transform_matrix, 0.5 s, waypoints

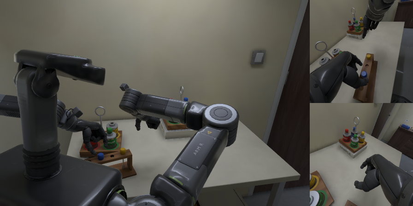R 549 -26 170, 25 30 -92, 76 -64 0, 29, tips 15 16 124, 15 78 126, 6 44 74, -10 40 66, -22 39 59. L 378 95 142, -9 -42 -90, -98 21 0, 29, tips 15 -16 124, 16 -77 126, 6 -44 74, -10 -40 66, -22 -39 60. Base. Camera -221 -315 649, 87 28 -41, 32 -95 3
right matrix: 0.592 0.765 0.255 0.549 0.705 -0.644 0.296 -0.026 0.391 0.004 -0.921 0.170; gripper: 0.029; thumb: 0.015 0.016 0.124; index: 0.015 0.078 0.126; middle: 0.006 0.044 0.074; ring: -0.010 0.040 0.066; little: -0.022 0.039 0.059
left matrix: -0.187 -0.979 -0.085 0.378 -0.886 0.205 -0.417 0.095 0.425 -0.002 -0.905 0.142; gripper: 0.029; thumb: 0.015 -0.016 0.124; index: 0.016 -0.077 0.126; middle: 0.006 -0.044 0.074; ring: -0.010 -0.040 0.066; little: -0.022 -0.039 0.060
base: 0.000 0.000 0.000

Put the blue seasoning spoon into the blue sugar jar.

right matrix: 0.610 0.749 0.259 0.544 0.692 -0.663 0.287 -0.037 0.387 0.004 -0.922 0.168; gripper: 0.030; little: -0.022 0.039 0.058
left matrix: -0.185 -0.979 -0.085 0.378 -0.886 0.204 -0.417 0.095 0.425 -0.002 -0.905 0.142; thumb: 0.016 -0.016 0.124; index: 0.015 -0.077 0.126; middle: 0.006 -0.044 0.073; little: -0.021 -0.039 0.060
